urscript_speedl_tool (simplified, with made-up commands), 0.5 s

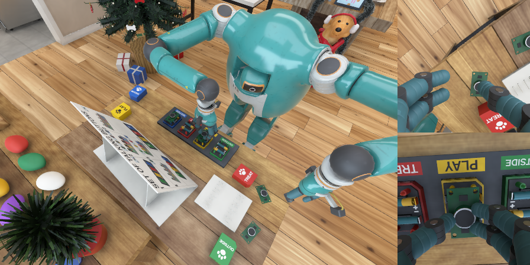R 44 643 451, 1 100 0, 79 -1 -61, 16, tips 0 -18 145, 12 16 147, -12 14 146. L 322 576 174, 0 100 -1, -97 -1 -24, 31, tips 0 25 145, 12 -24 147, -12 -24 146. Base. Camera 711, 3 82 58, 100 -4 0

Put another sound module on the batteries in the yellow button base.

right: speedl(in_tool([0.000, 0.001, 0.019, 0.00, 0.00, 0.00]), a=5)
right: rq_move(253)
right: set_thumb([0.000, 0.000, 0.000])
right: set_index([0.000, 0.000, 0.000])
right: set_middle([0.000, 0.000, 0.000])
left: speedl(in_tool([0.000, 0.000, 0.000, 0.00, 0.00, 0.00]), a=5)
left: rq_move(192)
left: set_thumb([0.000, 0.000, 0.000])
left: set_index([0.000, 0.000, 0.000])
left: set_middle([0.000, 0.000, 0.000])
set_base([0.000, 0.000, 0.000])
